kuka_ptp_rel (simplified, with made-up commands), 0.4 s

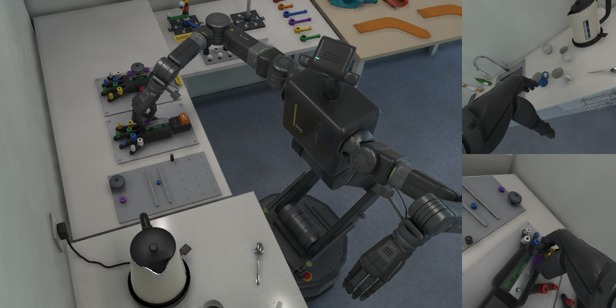R joints 97 83 -90 108 73 -60 32, 480 -421 937, -1 0 -100, 100 -4 -1, 10, tips 6 34 123, 24 57 124, 6 62 125, -10 40 61, -21 40 55. L joints 33 105 11 95 105 -91 8, 351 504 1199, 0 0 -100, -100 0 0, 96, tips 15 12 123, 21 -106 124, 4 -106 125, -13 -107 122, -28 -104 102. Torso joints 242. Base. Camera 914 705 2250, -37 -50 -78, -83 55 4

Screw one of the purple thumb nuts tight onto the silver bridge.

R: PTP_REL {A1 2.70, A2 -10.86, A3 -2.95, A4 1.23, A5 -12.97, A6 -28.78, A7 50.01}
R: GRIP(0.1)
R: SET_thumb({thumb_x 4.7, thumb_y 1.7, thumb_z -1.2})
R: SET_index({index_x 0.2, index_y 2.0, index_z 1.2})
R: SET_middle({middle_x -0.4, middle_y -1.4, middle_z -1.0})
R: SET_ring({ring_x 0.2, ring_y 0.9, ring_z -4.3})
R: SET_little({little_x -0.9, little_y 0.8, little_z -3.7})
L: PTP_REL {A1 -0.05, A2 0.29, A3 0.25, A4 -0.23, A5 0.28, A6 -0.08, A7 -0.11}
SET_torso({t1 -1.9})
SET_base({forward 0.0, left 0.1, turn_left 0.05})
